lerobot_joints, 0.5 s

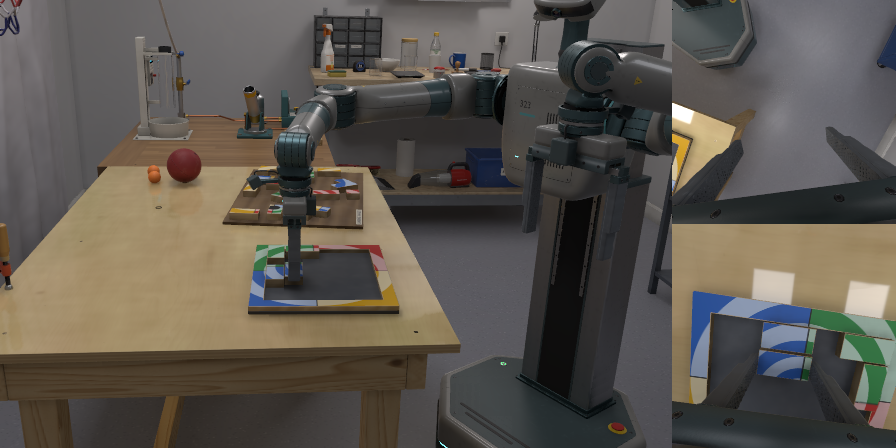R joints 88 20 -95 66 -89 84 79, 743 -133 42, 0 0 -100, -53 -85 0, 78. L joints 111 58 -94 92 101 -103 35, 603 427 258, 0 0 -100, 0 100 0, 128. Torso joints 597. Base. Camera 1484 1032 620, -56 -76 -33, -81 58 2
{"right_j1.pos": 88.3, "right_j2.pos": 19.7, "right_j3.pos": -94.9, "right_j4.pos": 66.0, "right_j5.pos": -89.5, "right_j6.pos": 84.3, "right_j7.pos": 78.6, "right_grip.pos": 61, "left_j1.pos": 110.6, "left_j2.pos": 57.9, "left_j3.pos": -94.4, "left_j4.pos": 91.6, "left_j5.pos": 101.3, "left_j6.pos": -102.6, "left_j7.pos": 34.6, "left_grip.pos": 100, "t1.pos": 596.8, "forward.pos": 0.0, "left.pos": 0.0, "turn_left.pos": 0.0}

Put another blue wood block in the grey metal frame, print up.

{"right_j1.pos": 87.7, "right_j2.pos": 19.6, "right_j3.pos": -95.1, "right_j4.pos": 65.8, "right_j5.pos": -89.8, "right_j6.pos": 83.8, "right_j7.pos": 78.5, "right_grip.pos": 52, "left_j1.pos": 110.6, "left_j2.pos": 57.8, "left_j3.pos": -94.4, "left_j4.pos": 91.5, "left_j5.pos": 101.3, "left_j6.pos": -102.6, "left_j7.pos": 34.6, "left_grip.pos": 100, "t1.pos": 596.8, "forward.pos": 0.0, "left.pos": 0.0, "turn_left.pos": 0.0}
